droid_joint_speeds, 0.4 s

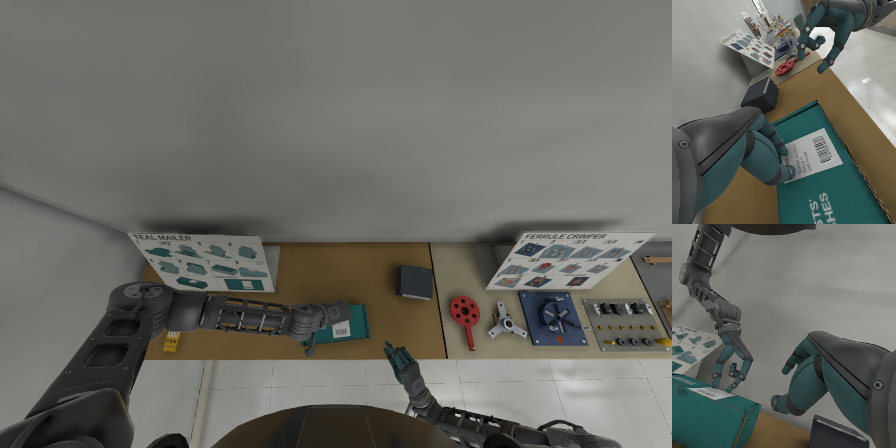R joints -19 42 -80 75 49 91 -20, 105 -164 884, 75 51 -42, 46 5 89, 22, tips 14 21 124, 15 73 125, 6 43 74, -10 40 66. L joints 40 33 -112 107 3 -33 41, 204 -10 840, 0 -1 -100, -27 96 -1, 8, tips 15 -30 124, 15 -62 125, 6 -43 74, -10 -40 66. Torso joints 558. Base. Head 0 69. Camera 216 0 1697, 36 0 -93, 0 -100 0

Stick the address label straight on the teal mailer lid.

[0.00, 0.00, 0.00, 0.00, 0.00, 0.00, 0.00, 0.78, 0.000, 0.000, 0.000, 0.000, 0.000, 0.000, 0.000, 0.000, 0.000, 0.000, 0.000, 0.000, -0.07, 0.05, 0.02, 0.18, -0.08, -0.15, 0.00, 0.92, 0.000, 0.000, 0.000, 0.000, 0.000, 0.000, 0.000, 0.000, 0.000, 0.000, 0.000, 0.000, 0.000, 0.000, 0.000, 0.000, 0.00, 0.00]
